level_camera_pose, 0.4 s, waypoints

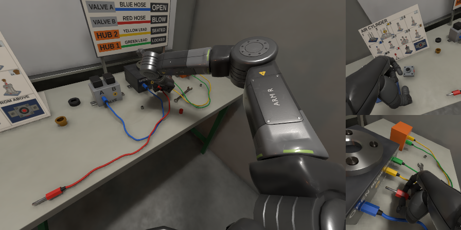R -23 401 573, -21 95 22, 78 3 63, 4, tips 18 33 106, 18 59 108, 6 45 62, -10 43 56, -22 42 51. L -427 193 22, 23 95 21, 68 0 -74, 17, tips 17 -25 106, 17 -70 108, 7 -43 74, -10 -40 66, -22 -39 60. Base. Head -33 36. Camera 431, 7 70 71, 99 -10 0
R494600393479595522578503563004t500500500i500500500m500500500r500500500l500500500 L393548255523595521568500426017t500500500i500500500m500500500r500500500l500500500 B500500500 E500500

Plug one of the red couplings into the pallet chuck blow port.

R489600399478595522578504563000t500509495i502489494m500499501l501499500 L393548255523595522568501426017t499500500i500500499r500500498 E501500
